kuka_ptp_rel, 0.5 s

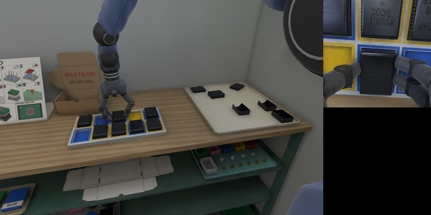R joints -9 121 -50 106 -27 16 106, 361 -860 38, 0 -1 -100, 100 -4 0, 51, tips 0 -37 176, 15 37 178, -15 37 178. Torso joints 735. Base. Camera 337 -80 498, -20 -85 -49, -97 24 -2

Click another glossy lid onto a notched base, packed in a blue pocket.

PTP_REL {A1 0.38, A2 1.41, A3 -0.40, A4 0.56, A5 0.39, A6 0.88, A7 0.34}
GRIP(72.6)
SET_thumb({thumb_x 0.0, thumb_y -22.2, thumb_z 1.4})
SET_index({index_x 0.0, index_y 19.2, index_z 1.0})
SET_middle({middle_x 0.0, middle_y 19.3, middle_z 1.1})
SET_torso({t1 1.7})
